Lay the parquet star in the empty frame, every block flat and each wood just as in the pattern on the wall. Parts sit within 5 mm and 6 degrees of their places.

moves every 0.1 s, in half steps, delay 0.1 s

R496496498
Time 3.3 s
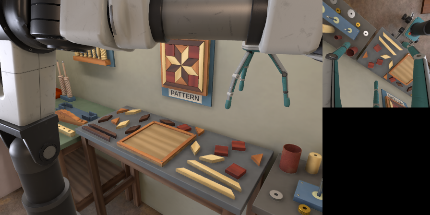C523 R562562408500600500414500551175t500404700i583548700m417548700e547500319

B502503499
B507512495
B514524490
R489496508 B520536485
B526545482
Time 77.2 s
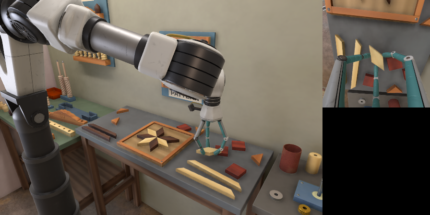C523 R538626439500600500589500546040t500474699i525514700m477512699e508524357

R403482606500466500500
R397492610500466500500i492494498m507499499
R397496613500468500500
R395498613500468500500
R398502611500468500500
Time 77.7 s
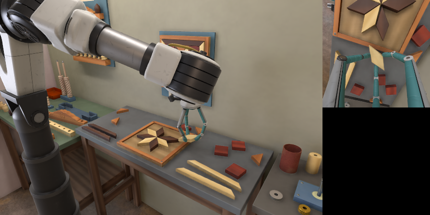C523 R520623458500600500576500565040t500474699i525514700m478513699e509532369

R404504605500466500500
R418510587500466500500
R436512567501468498500e495526563
R458510543501474498500
R474508522500480500500
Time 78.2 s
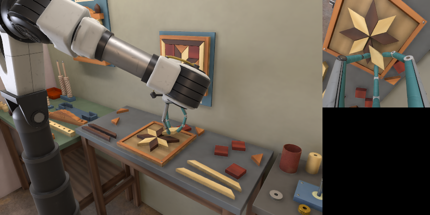C523 R504624477500600500560500580040t500474699i525514700m478513699e508542387

hold
R494500503502494501500i491495498m506500499
hold
hold
hold
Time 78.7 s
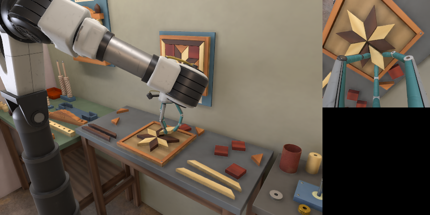C523 R501626480500600500553500585040t500474699i525514700m478513699e508543390

R498502499
R497508496498502499500
R496512495
R493510496
R490506497500502500500
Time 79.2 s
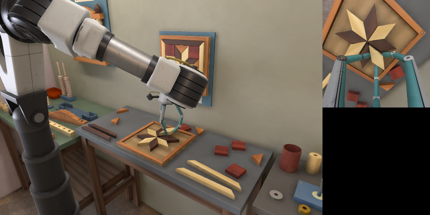C523 R501627480500600500553500585040t500474699i525514700m478513699e508543390

R489504496
R487500495
R487500495
R489498496
hold
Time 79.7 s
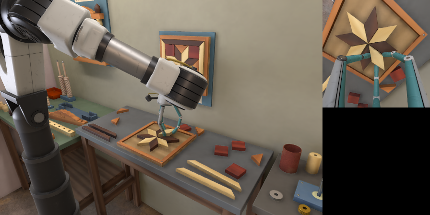C523 R499628479500600500554500584040t500474699i525514700m478513699e507544389

hold
Rt500503500i490496497
hold
hold
Rt500501499i495497499m503500499
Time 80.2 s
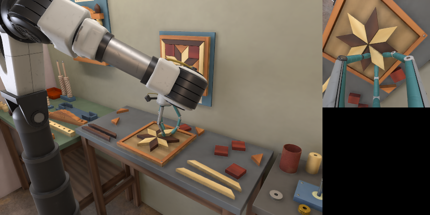C523 R498628479500600500554500584040t500474699i525514699m478513699e507544389

Rt500500499i500500501m501500500
Rt500499500i501500500m499500500
Rt500498500i502501500m499501500
Rt500497500i502501500m498502500
Rt500497500i502501500m497502500
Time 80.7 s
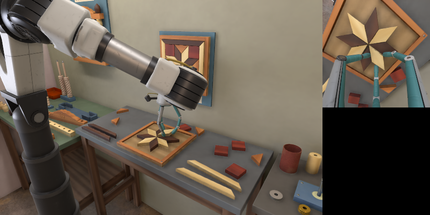C523 R498628479500600500554500584044t500472699i527515700m477514699e507544389

Rt500494500i505503500m494503500
hold
Ri503502500m496502500
hold
Rt500499501m499500500
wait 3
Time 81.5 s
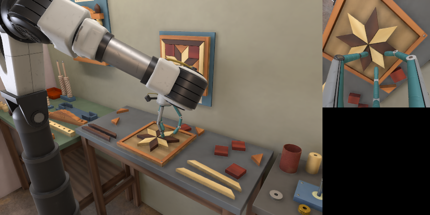C523 R498628479500600500554500584058t500465700i531518700m470517699e507544389

R498490499t500495500i505503500m495503500
R499482497501502498500t500491500i508505500m492505500
R508474489501504498500i506504500
R521470475500508500500
R541474454500510500500
R562482433500512500500m499500500
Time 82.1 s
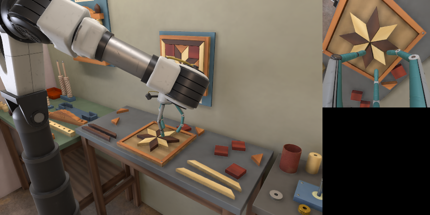C523 R500625477500600500556500583075t500456700i538522700m462522699e508542387

R581492414500512500500
R593494401500512500500
R601496395500512500500
R604496393500512500500
R605496391498512499500
